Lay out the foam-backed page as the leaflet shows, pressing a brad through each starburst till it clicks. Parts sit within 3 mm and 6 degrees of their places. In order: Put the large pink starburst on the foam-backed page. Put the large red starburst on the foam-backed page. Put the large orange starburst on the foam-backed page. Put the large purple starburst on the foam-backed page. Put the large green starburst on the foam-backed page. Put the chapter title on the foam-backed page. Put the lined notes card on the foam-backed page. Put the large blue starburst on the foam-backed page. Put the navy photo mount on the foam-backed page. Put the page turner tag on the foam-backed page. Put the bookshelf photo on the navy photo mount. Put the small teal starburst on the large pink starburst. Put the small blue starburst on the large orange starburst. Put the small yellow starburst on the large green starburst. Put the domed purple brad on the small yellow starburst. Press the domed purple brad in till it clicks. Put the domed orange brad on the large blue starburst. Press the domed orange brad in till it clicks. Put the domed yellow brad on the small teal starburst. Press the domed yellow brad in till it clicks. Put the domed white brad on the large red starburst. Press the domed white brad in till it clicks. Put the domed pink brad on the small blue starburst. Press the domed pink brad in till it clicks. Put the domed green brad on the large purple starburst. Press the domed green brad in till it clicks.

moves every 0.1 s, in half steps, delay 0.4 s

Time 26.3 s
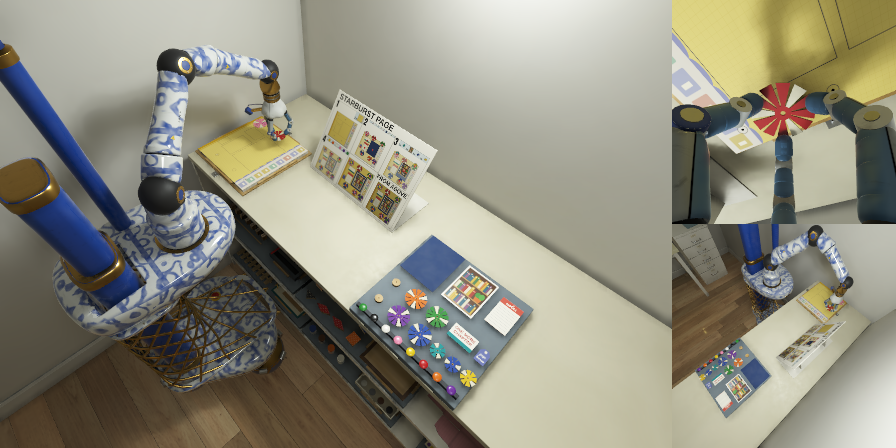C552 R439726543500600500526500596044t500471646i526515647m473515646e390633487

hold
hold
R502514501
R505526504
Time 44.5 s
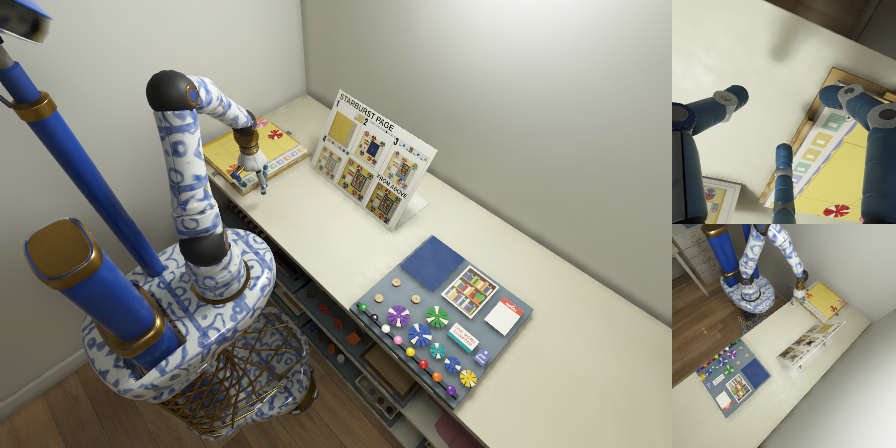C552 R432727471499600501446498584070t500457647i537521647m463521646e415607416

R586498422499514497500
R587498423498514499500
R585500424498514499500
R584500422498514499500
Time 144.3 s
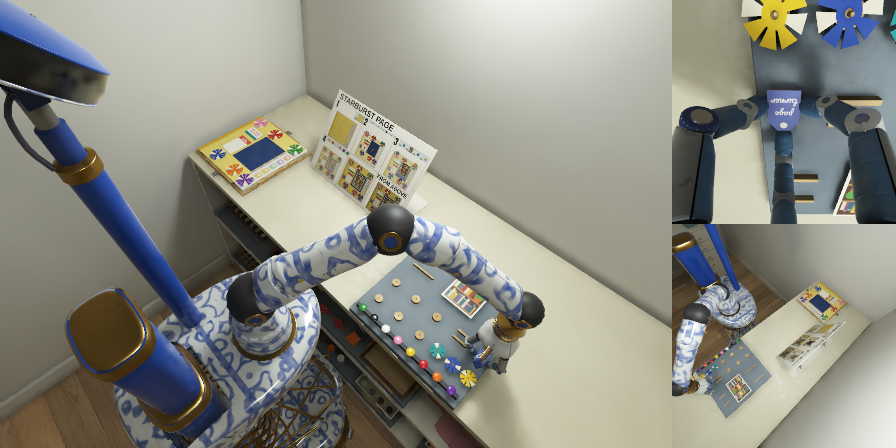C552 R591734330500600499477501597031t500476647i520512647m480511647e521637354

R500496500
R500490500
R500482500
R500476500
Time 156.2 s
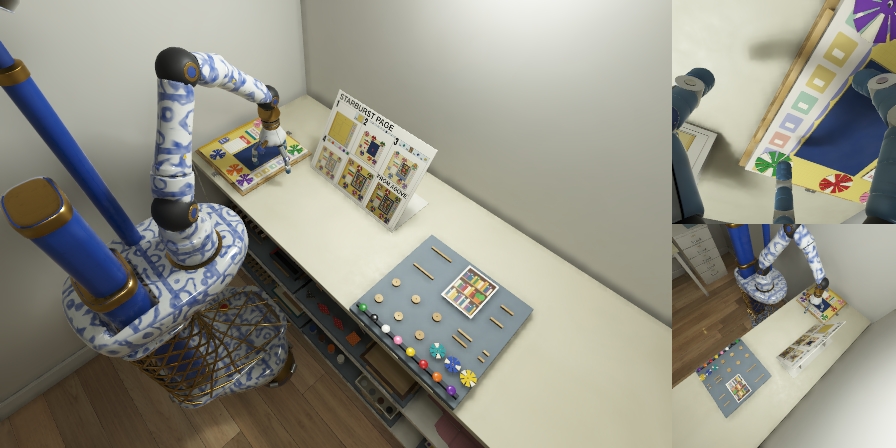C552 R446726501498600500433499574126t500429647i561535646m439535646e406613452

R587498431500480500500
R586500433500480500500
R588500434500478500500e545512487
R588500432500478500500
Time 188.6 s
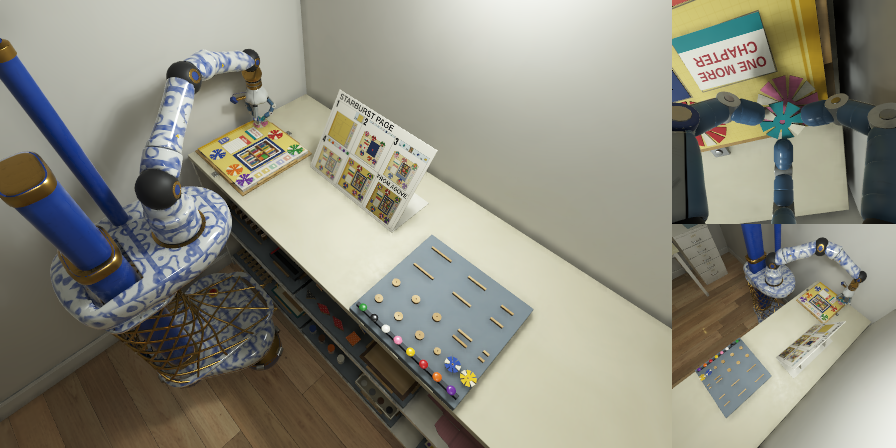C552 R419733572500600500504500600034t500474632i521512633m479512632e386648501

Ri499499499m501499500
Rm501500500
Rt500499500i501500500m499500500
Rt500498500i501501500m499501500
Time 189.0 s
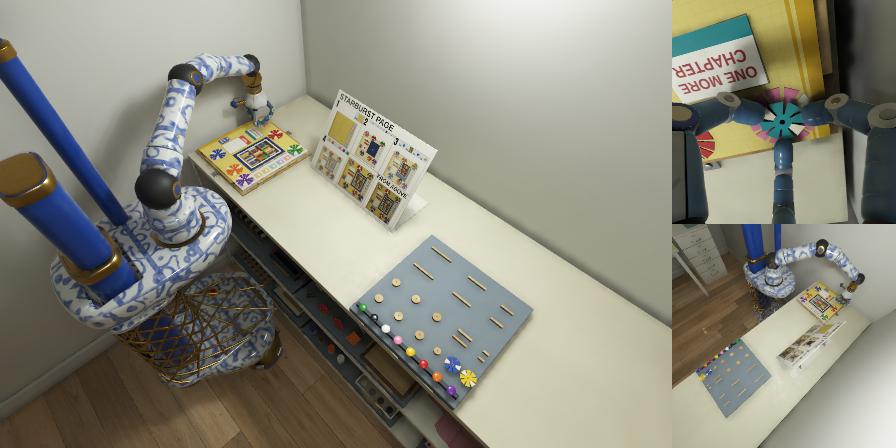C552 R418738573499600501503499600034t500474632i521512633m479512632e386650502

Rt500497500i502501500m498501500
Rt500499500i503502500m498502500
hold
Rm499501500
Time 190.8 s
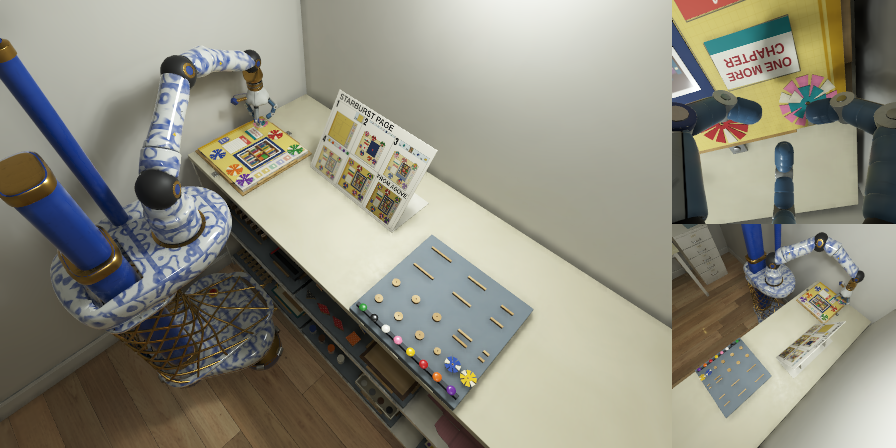C552 R422731564500600501505499600041t500471632i525514633m475514633e385642498

R551498399498508499500e515462463
R549500401498508499500e517468466
R549500401497508501500e521472465
R549498401497508501500e523474466
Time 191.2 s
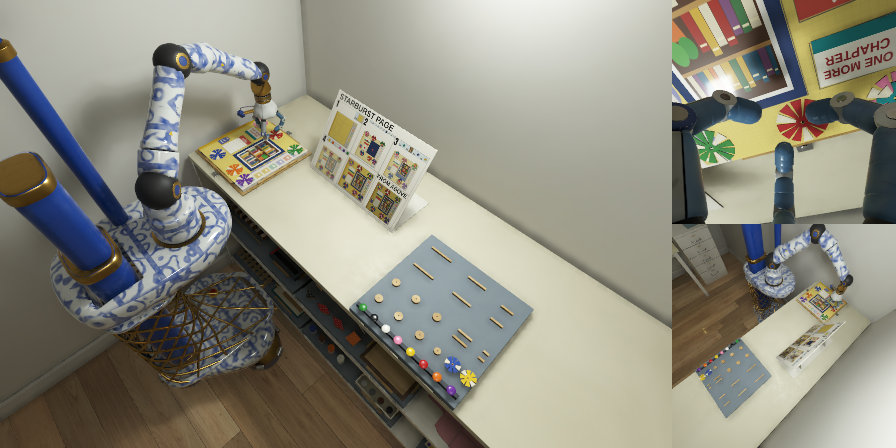C552 R433730543500600501512499599042t500471632i525514633m475515633e387629489

R551498399498508499500e525476466
R549498399498508499500e527480467
R549500401498508499500
R549500401498510499500
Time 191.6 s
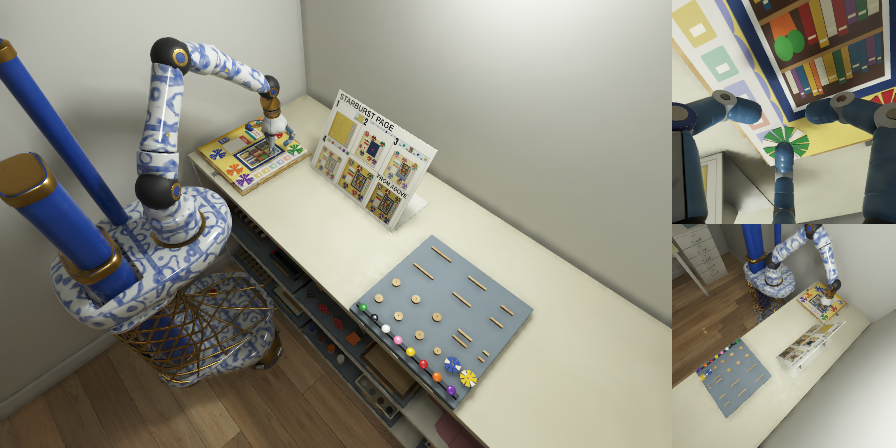C552 R444730522500600501517499598042t500471632i525514633m475515633e392622480

R550498403498510499500
R550498403497508501500
R551500399497508501500
R549500401498508499500
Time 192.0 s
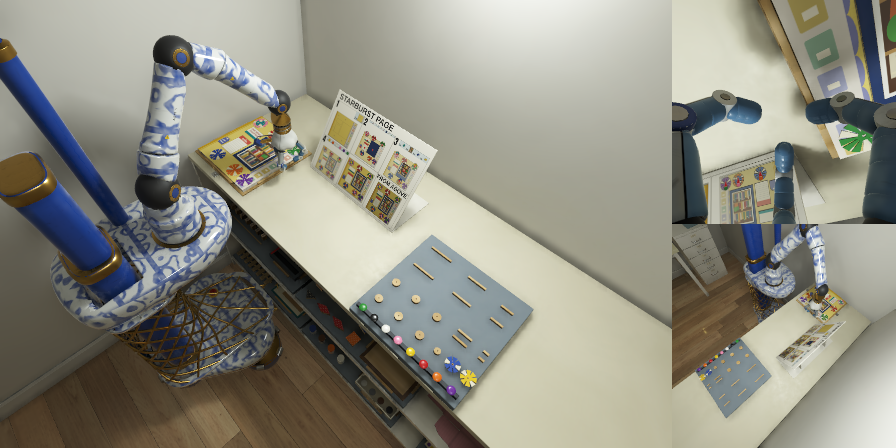C552 R454730501500600501523499597042t500471632i525514633m475515633e397617473

R548500403498508499500e532500476
R549498401498508499500e534504476
R551500401500508500500e539506474
R551500401500510500500
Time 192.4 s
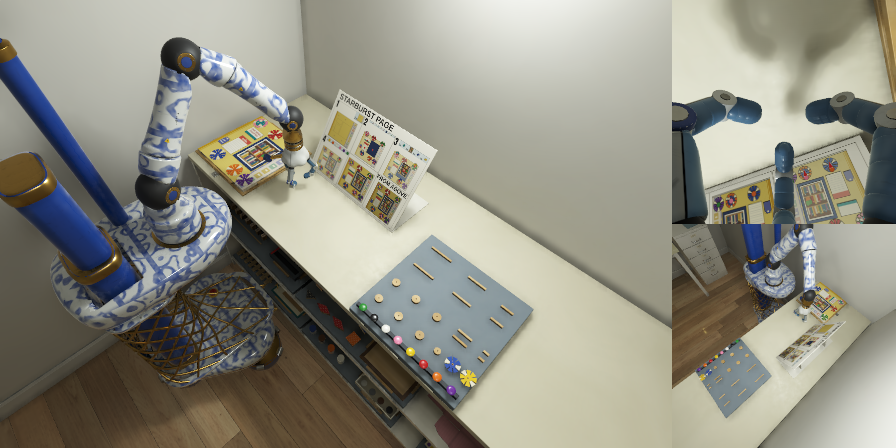C552 R465730480500600501530500596042t500471632i525514633m475515633e405615465

R551500401498508499500
R548500403498508499500
R548500403498508499500
R549500399498508499500
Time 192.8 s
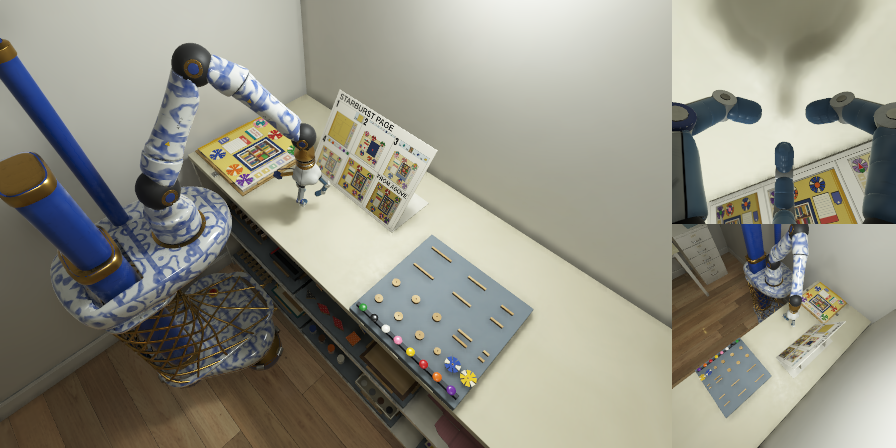C552 R476730459500600501535499594042t500471632i525514633m475515633e413615459

R551500399500508500500e548522466
R549500401501510498500e548526466
R550500403499510497500
R551500401499508497500
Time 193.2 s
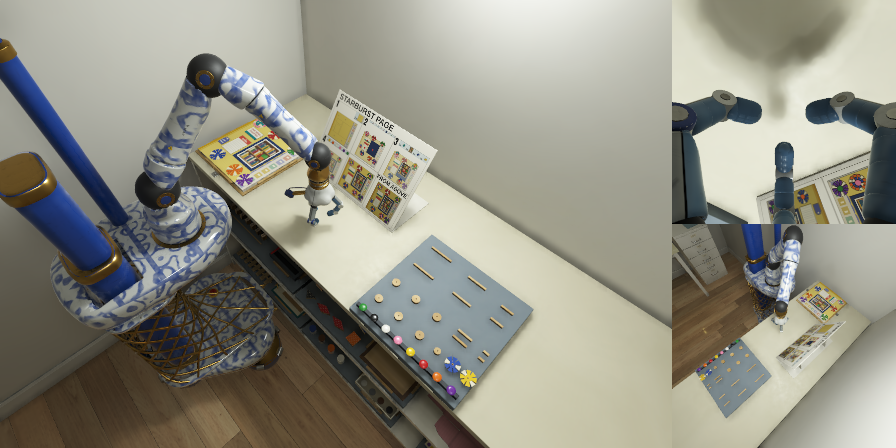C552 R486730438499600500541500591042t500471632i525514633m475515633e422617452

R550500403500508500500
R549500401500508500500
R547500406499508497500
R540500419499508497500
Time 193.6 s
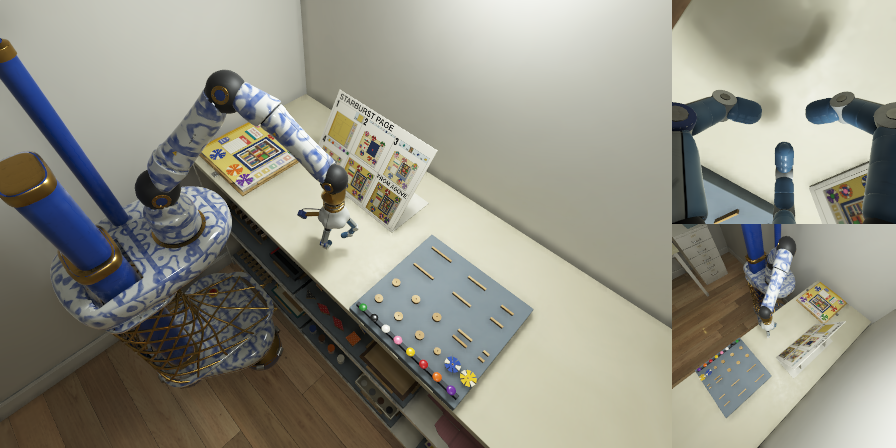C552 R497730416500600500546500589042t500471632i525514633m475515633e433623445

R531500439499506497500
R522500457
R512500479
hold
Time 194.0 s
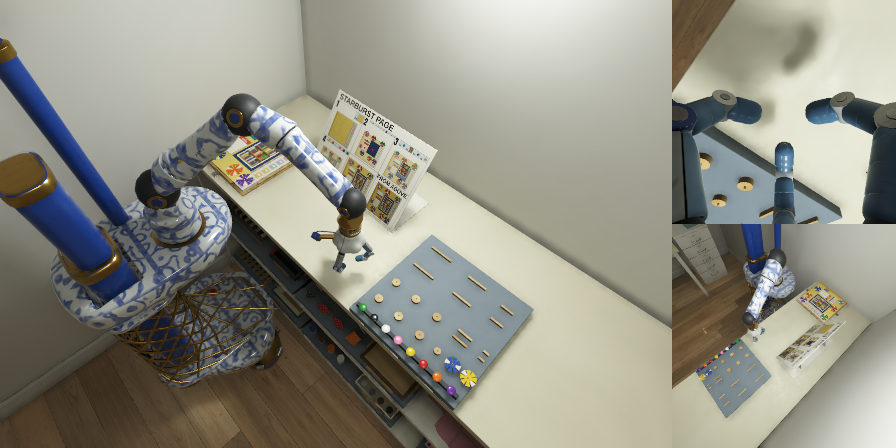C552 R507730396500600500551500586042t500471632i525514633m475515633e443631433

R500500500
hold
R500500500500502500500
B500497500
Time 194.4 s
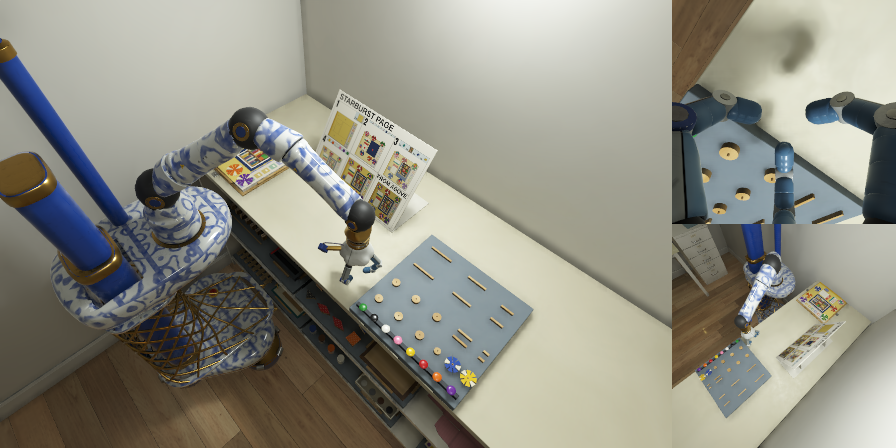C552 R511730388500600500553500585042t500471632i525514633m475515633e447635427

B500491500
B500483500
B500476501
B500469501
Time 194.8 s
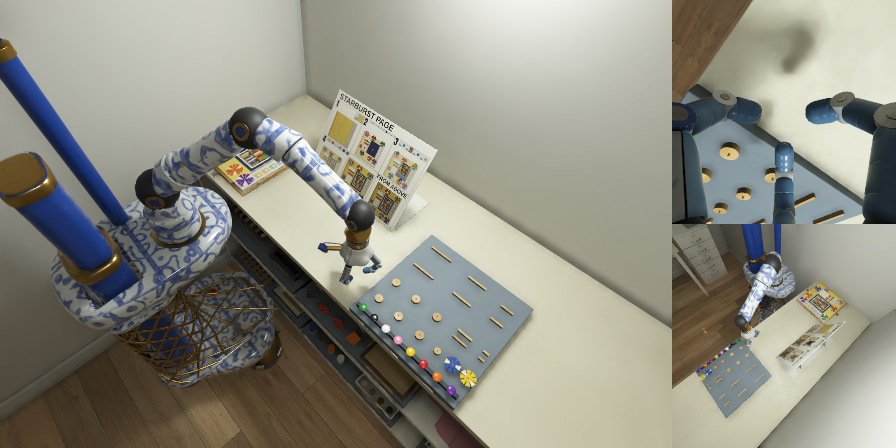C552 R511730388500600500553500585042t500471632i525514633m475515633e447635427

B499463501
R501500498 B499459500
B499454501
B500450501
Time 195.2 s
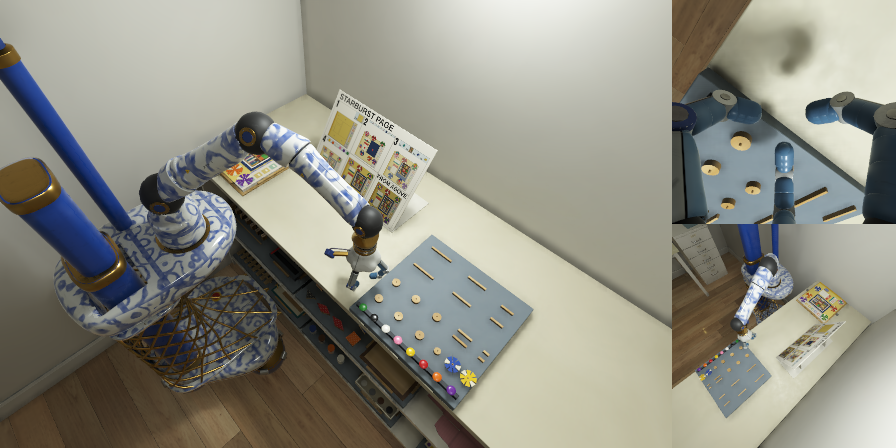C552 R516730383500600500553500585042t500471632i525514633m475515633e451635422

B500447501
B499445501
B499445501
B499445501
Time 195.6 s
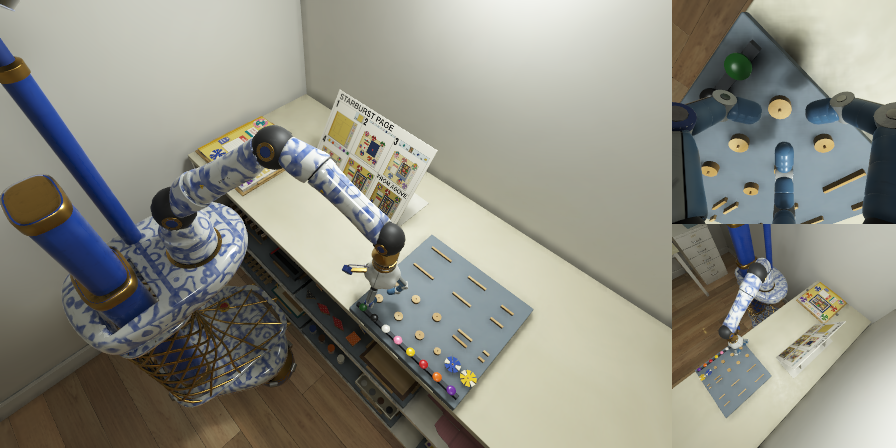C552 R529730370500600500553500585042t500471632i525514633m475515633e463635410

B500445501
B500448501
B499450501
B499455500
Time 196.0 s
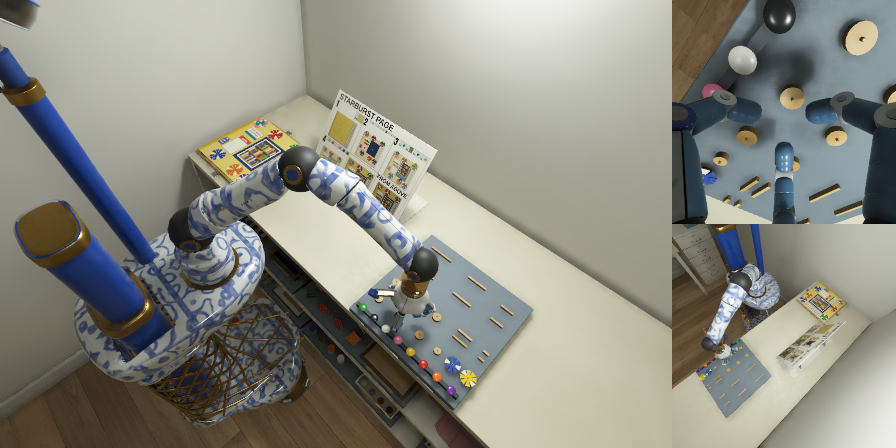C552 R544730353500600500553500585042t500471632i525514633m475515633e478635393

B500459500
B500465501
B499471501
B499478500
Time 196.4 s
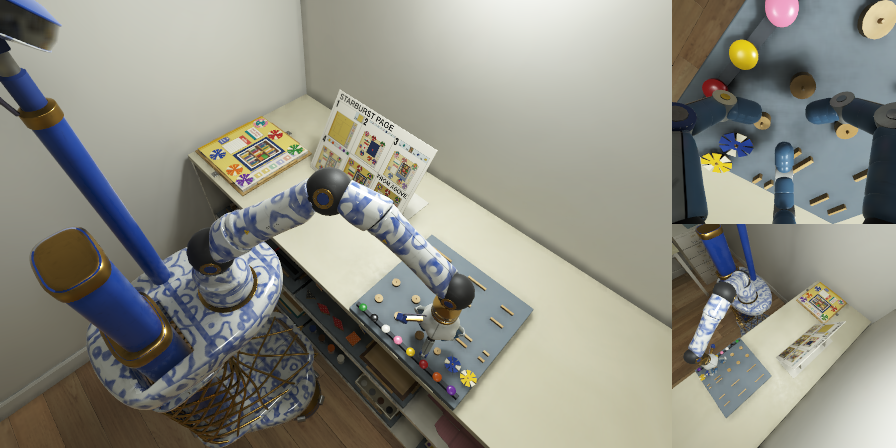C552 R559730337500600500553500585042t500471632i525514633m475515633e493635377

B500485500
B500492500
hold
hold
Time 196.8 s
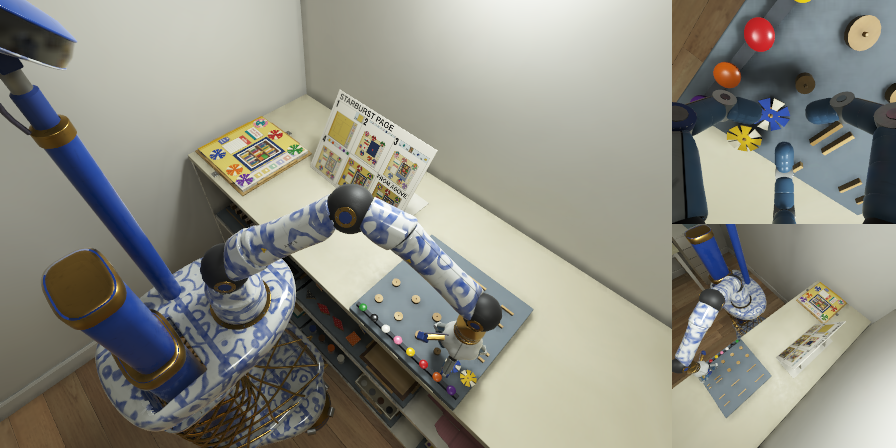C552 R569730327500600500553500585042t500471632i525514633m475515633e503635366

hold
hold
hold
R498514499
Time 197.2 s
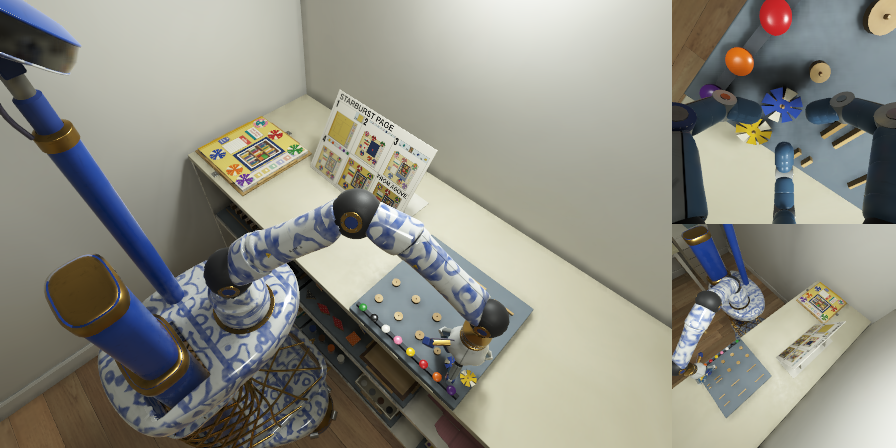C552 R570730325500600500553500585042t500471632i525514633m475515633e506635363

R496526499
R494528498
R496522499
R500512500
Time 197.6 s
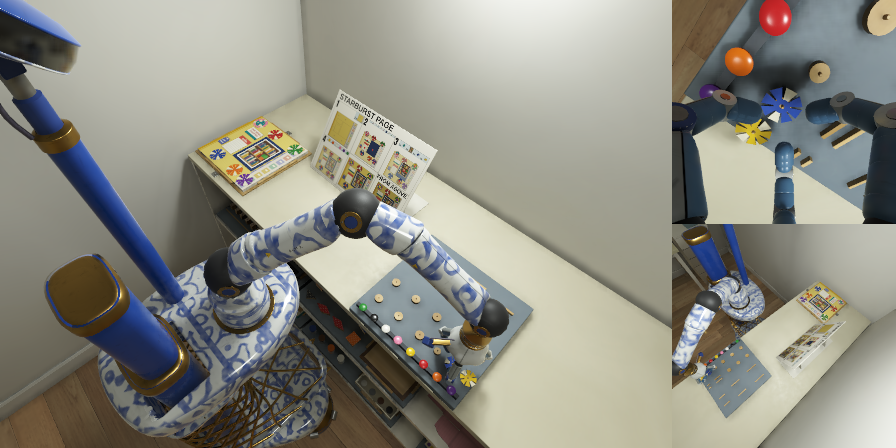C552 R571730325500600500553500585042t500471632i525514633m475515633e506635363

hold
hold
Rt500504500i498499500m503498500
Rt500506500i496498500m504497500
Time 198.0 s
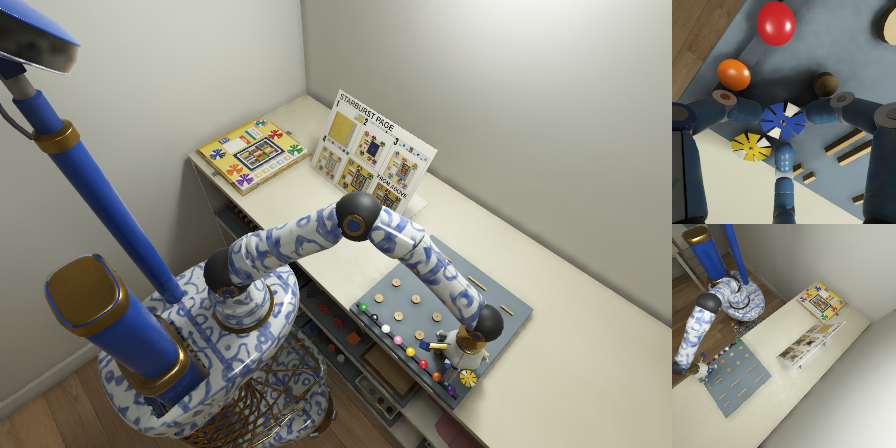C552 R570736325500600500553500585042t500471632i525514633m475515633e507637362

Ri496498500m504497500
Rt500504500i496498500m505497500
Rt500498500i499500500m501499500
Rt500499499i498499498m502499498
hold
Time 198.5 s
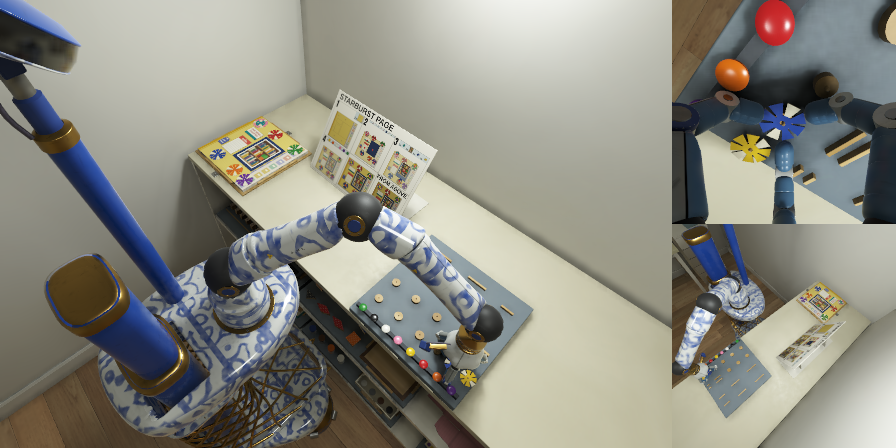C552 R570736325500600500553500585037t500474632i523513633m477513633e507637362

hold
Ri498499499
hold
hold
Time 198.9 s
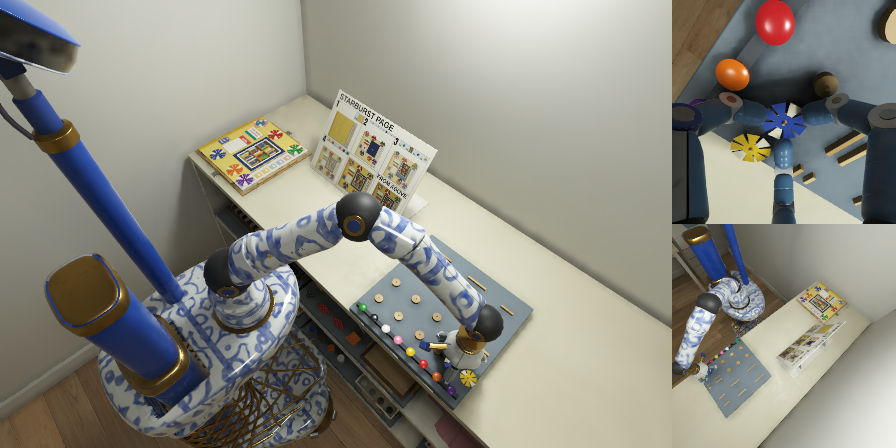C552 R570736325500600500553500585034t500475633i522512633m479512633e507637362

R500496500
R500490500
R500482500
R497476501
R486476514500502500500
R472480530500504500500
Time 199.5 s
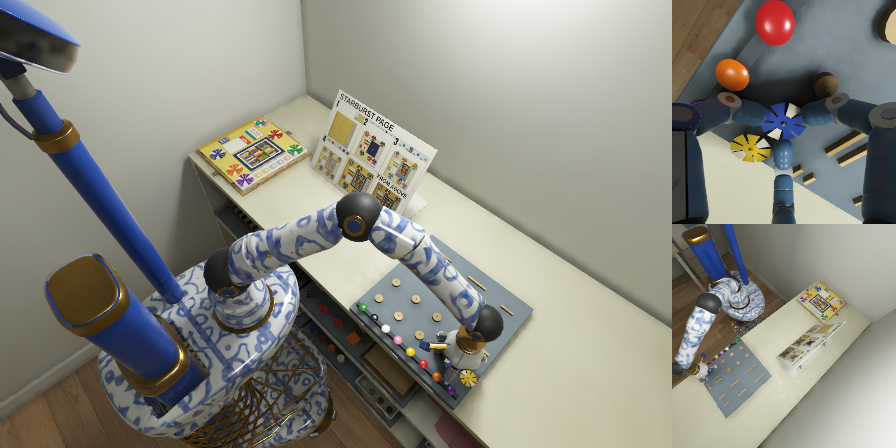C552 R570736325500600500553500585034t500475632i522512632m479512632e507637362

R451488553500508500500
R434496570499512502500
R424498581499514502500e448454556
R424498581499514502500e444456554
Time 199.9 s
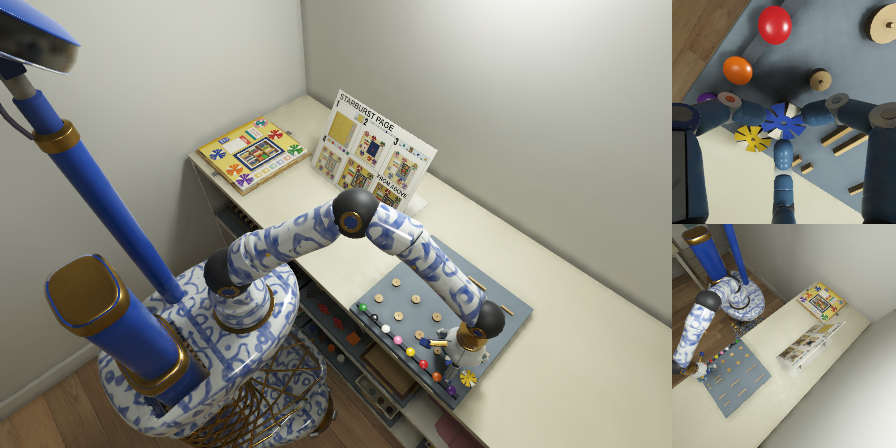C552 R569732326500600500553500585034t500475632i522512632m479512632e505634363

R421498582501514503500e441458547
R424498581501514503500e439462540
R424500581499514502500e438464537
R424500581499512502500e437466533
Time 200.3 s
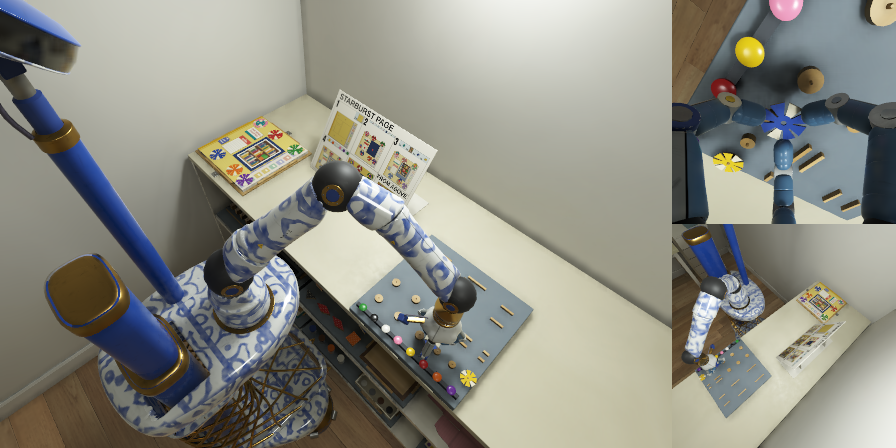C552 R558730337501600499559500581034t500475632i522512632m479512632e496624373

R423498583502512501500e434470529
R424498581502514501500e434474525
R424500581499514502500
R424500581499514502500
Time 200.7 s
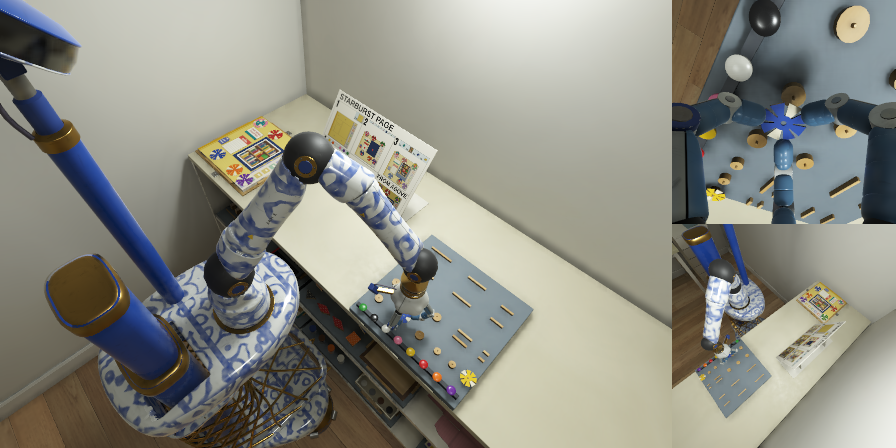C552 R542730354501600500567500574034t500475632i522512632m479512632e482616382

R423498583501514503500
R425498583502514501500
R429500585502512501500
R431500586502512501500
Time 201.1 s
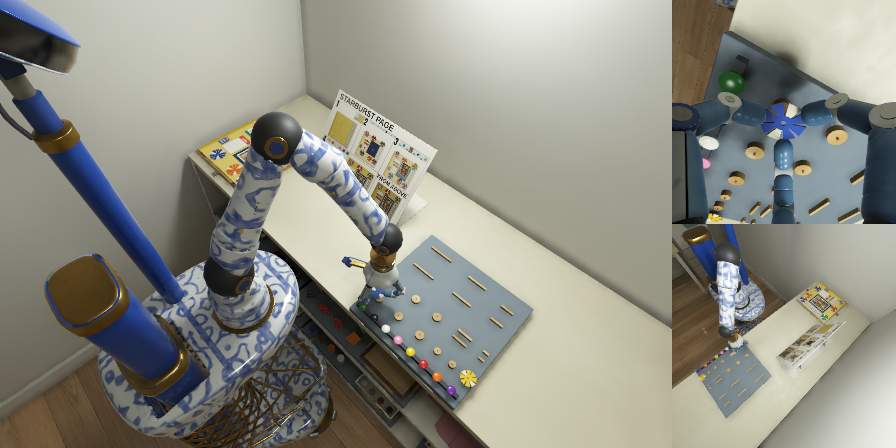C552 R524730374501600500575500566034t500475632i522512632m479512632e468610387

R433500586502514501500
R432498588500514500500e450498520
R429498585501514503500e450500520
R426500582501514503500
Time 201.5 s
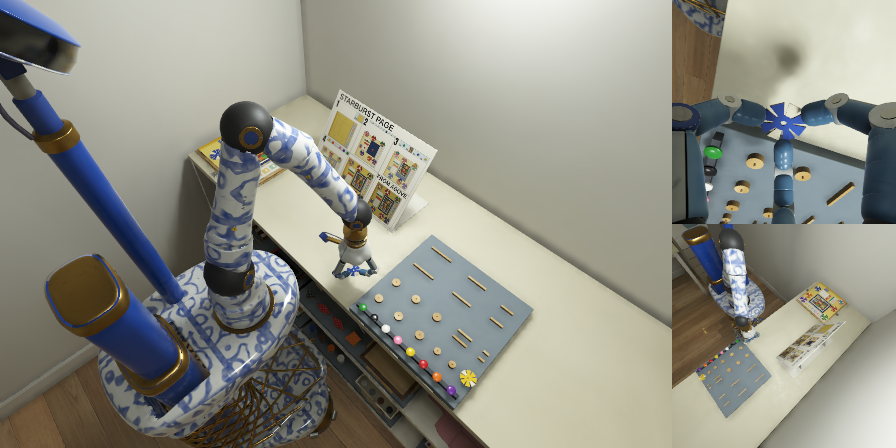C552 R508730392501600500581499559034t500475632i521512632m479512632e455606389

R423500576502514501500
R420500575502514501500
R418500574502514501500
R419500577502514501500
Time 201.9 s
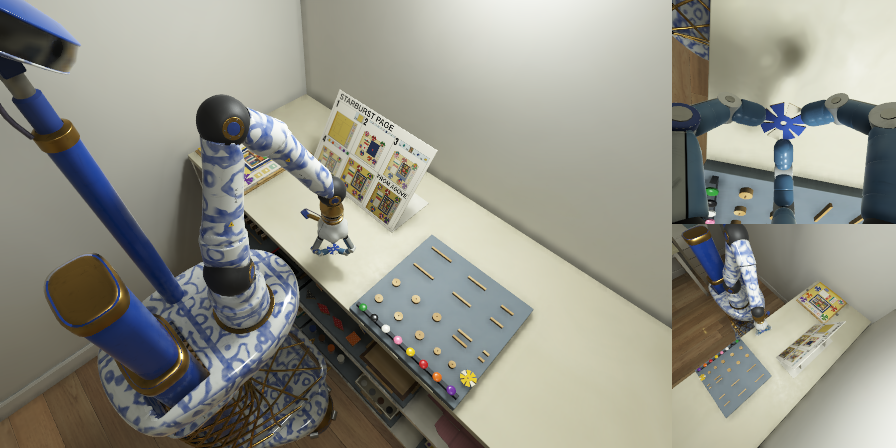C552 R495730408501600499586500551034t500475632i521512632m479512632e444605393

R420498580502514501500
R423498578502512501500
R423500578502512501500e449522524
R424502581502514501500e447526528
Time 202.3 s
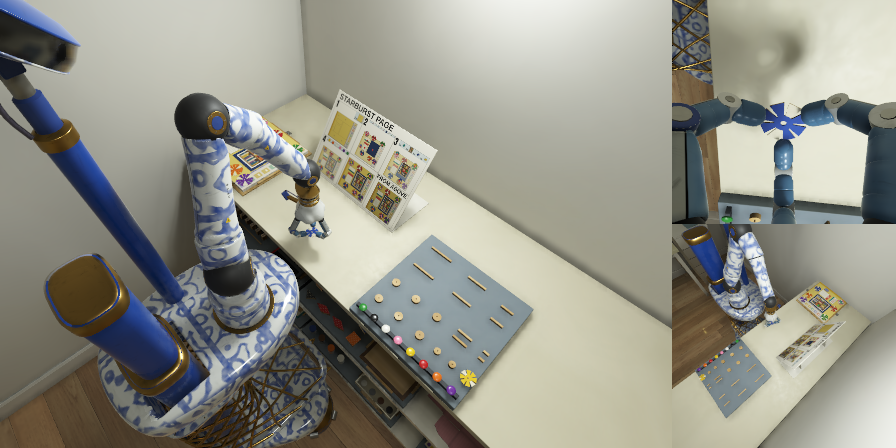C552 R478730424501600499591500542034t500475632i521512632m479512632e433606395

R426500582502514501500e451528529
R427500584503514503500e454530528
R425500583503514503500
R425502583502514501500
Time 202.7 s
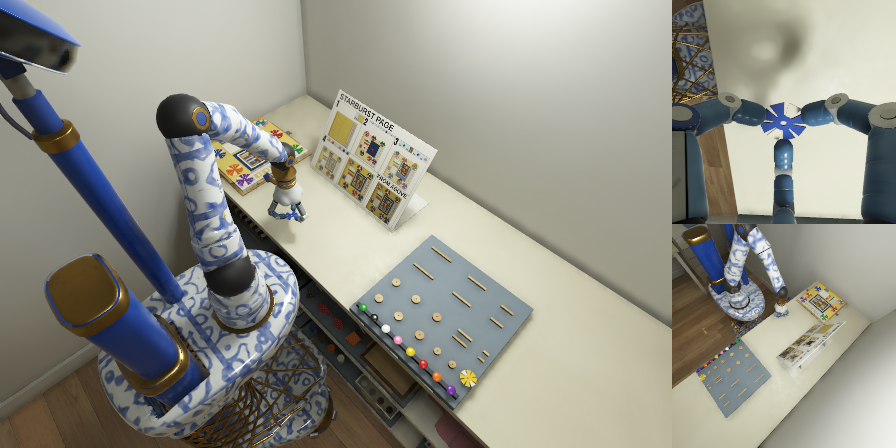C552 R459730443501600499595499532034t500475632i521512632m479512632e422609399

R426500582502514501500
R425500583502514501500
R425500583502514501500
R425502583502514501500
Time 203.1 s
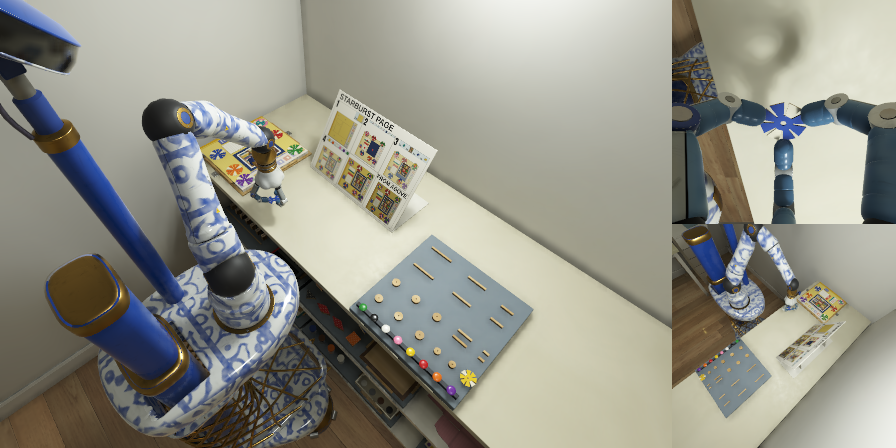C552 R443730460500600500598500522033t500475632i521512632m479512632e412616405

R427502584504514501500
R427500584503514503500e474560537
R433500578501512503500
R439502569502512501500t500501500m502499500
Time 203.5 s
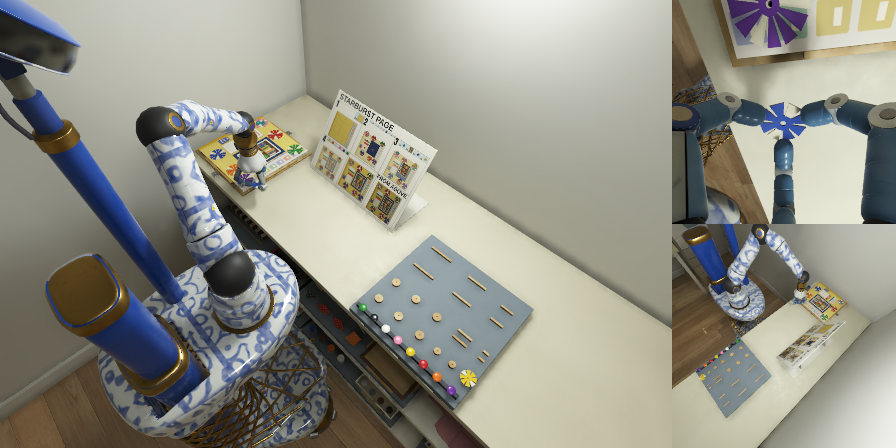C552 R426730477501600499599499512033t500475632i521512632m479512632e403625412

R455502554502510501500
R469500538
R486498521503502503500m502499499
hold
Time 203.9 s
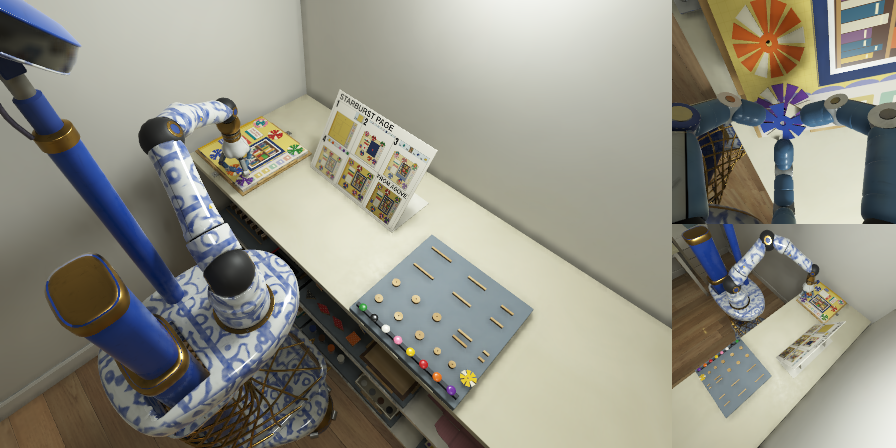C552 R410730494501600499600499502033t500475632i521512632m479512632e397638420

R502498501
R502500501
R502502501
R499512502
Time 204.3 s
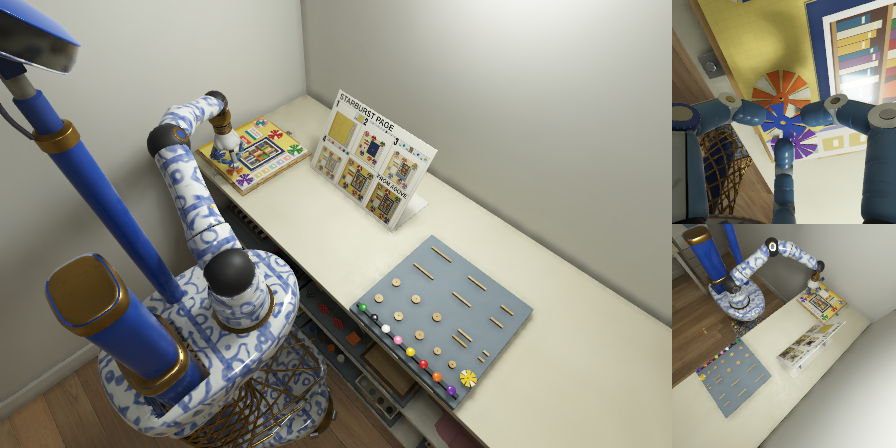C552 R403730502501600499600499498033t500475632i521512632m480512633e397645425

R497524501
R497530501
R498528499
R500524500
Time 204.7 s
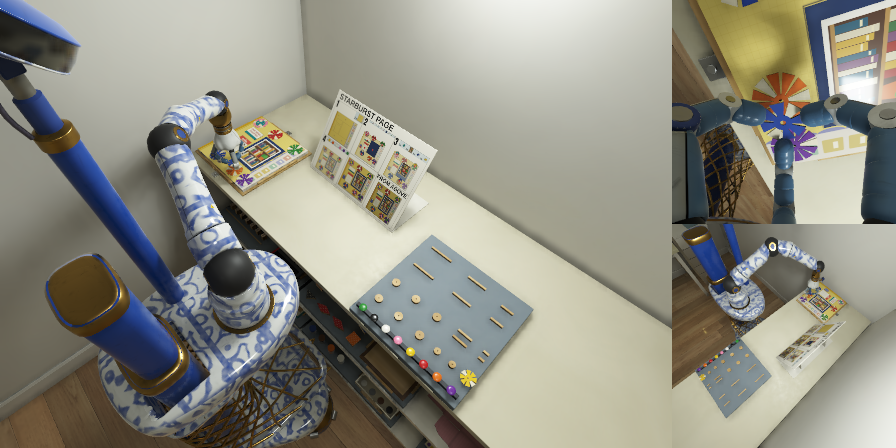C552 R403730502500600500600500497033t500475632i521512632m480512632e397645424

R500518500
hold
hold
Ri499500500m501500500
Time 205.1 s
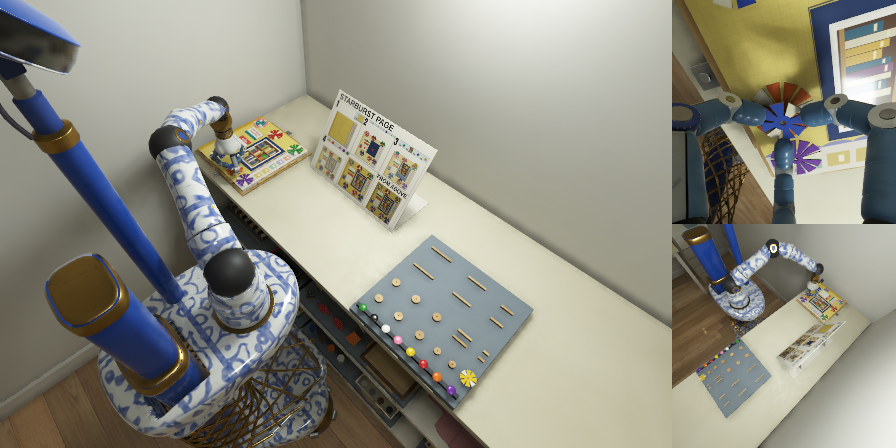C552 R402735503500600500600500497033t500475632i521512632m480512632e397648426

R500500500t500499500i501500500m499500500
Rt500498500i501501500m499501500
Rt500497500i502501500m498501500
Ri502501500m498501500
Ri502501500m497501500
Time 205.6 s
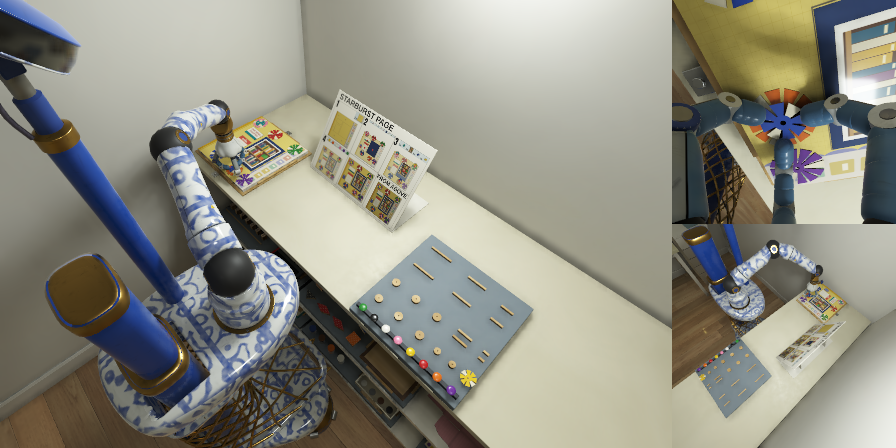C552 R402738503500600500600500497033t500475632i521512632m480512632e397649426

Rm498501500
Ri501501500
Rm499501500
hold
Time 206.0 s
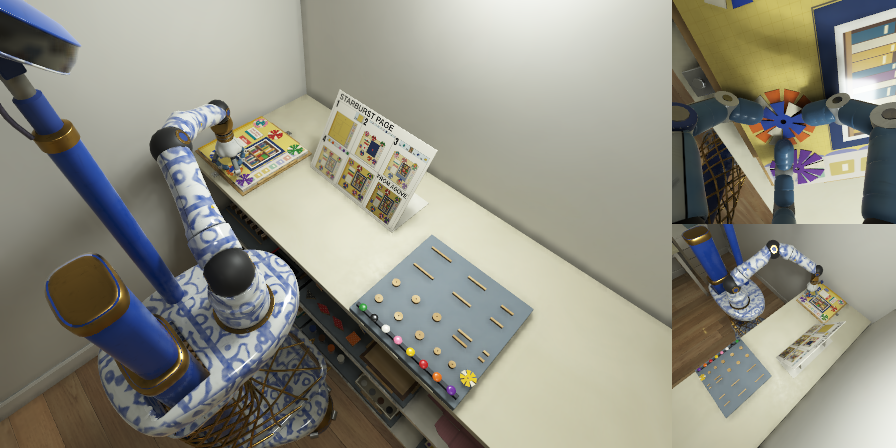C552 R402738503500600500600500497037t500472632i522512632m478513632e397649426

hold
R500494500
R500490500
R500482500
R501476498
R510468491500498500500
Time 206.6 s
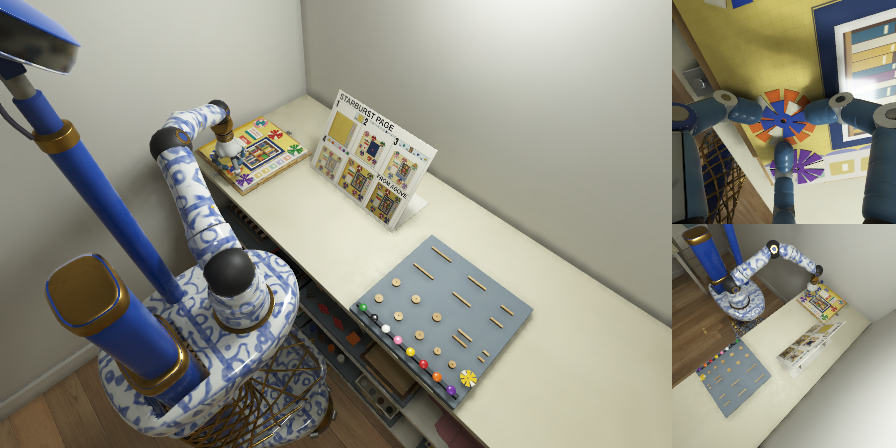C552 R402738503500600500600500497040t500472632i524514632m476514632e397649426

R521466476500494500500t500499500i501501500m499500500
R545476452500486500500
R564488430500478500500e507438462
R574496418498474499500
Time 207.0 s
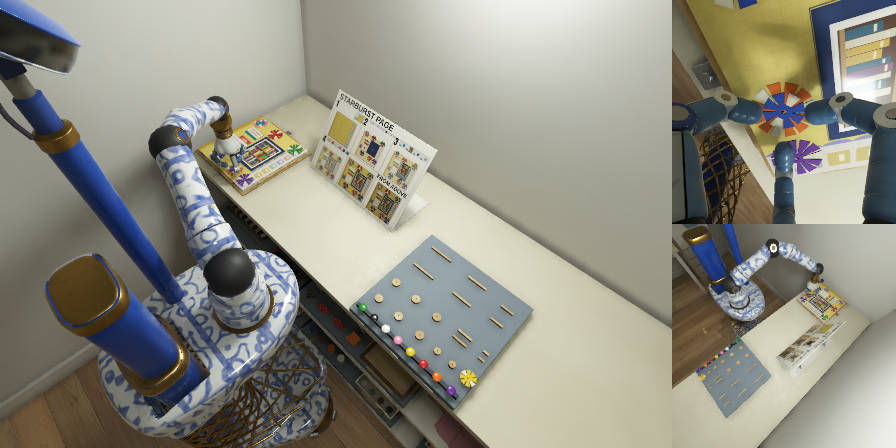C552 R402734502500600500600500497040t500472632i524514632m476514633e397647425

R576498415499472497500
R575500417499472497500
R575498417498472499500
R577498415496474499500
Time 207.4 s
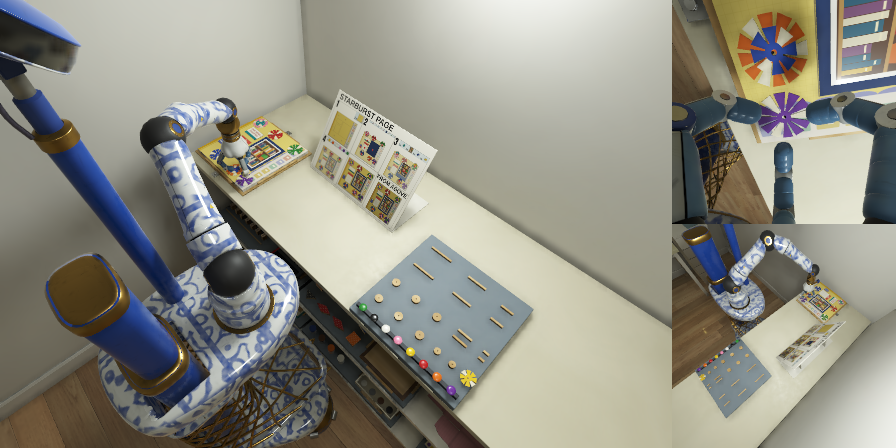C552 R413730491499600501600501509042t500471632i525514632m475514633e398636419

R579498416496474499500e539458469
R577500417498474499500
R577500415498472499500
R577498417498472499500
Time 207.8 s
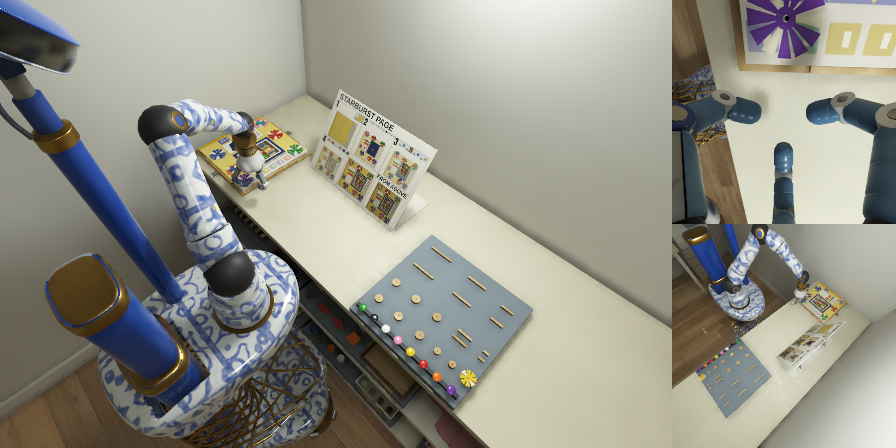C552 R429730474499600501596501529042t500471632i525514632m475514633e405623411

R576498419499474497500
R578498420499474497500
R578498420496474499500e546478474
R580500420496474499500e544482478
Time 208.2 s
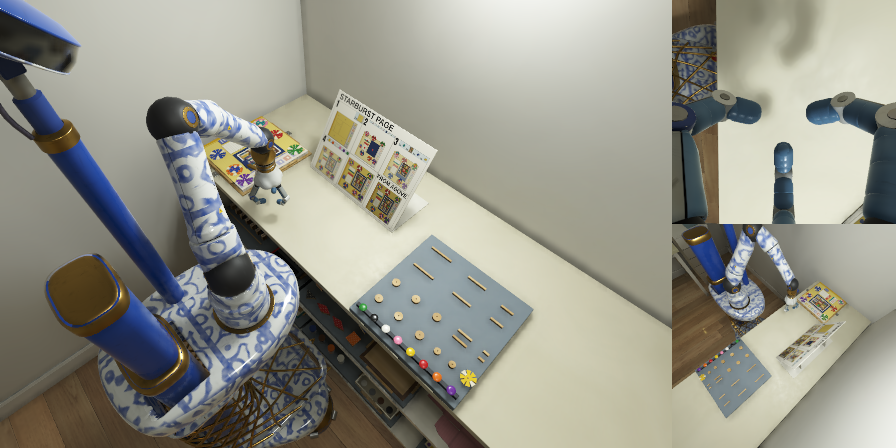C552 R445730456499600501588501547042t500471632i525514632m475514633e416614404

R580500420498474499500e544486478
R583500424498474499500
R585500424498474499500
R585500424498474499500
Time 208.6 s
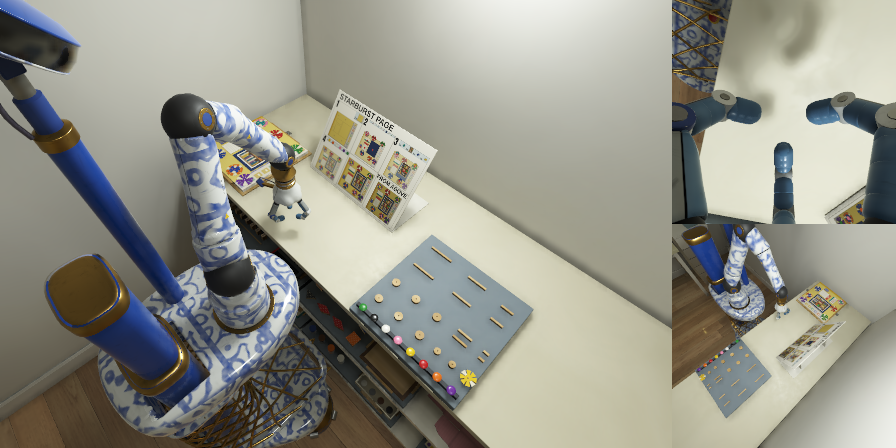C552 R462730439499600501578500563042t500471632i525514632m475514633e427608397

R584498426498474499500
R581498423499474497500
R580500420499474497500
R576500415498474499500
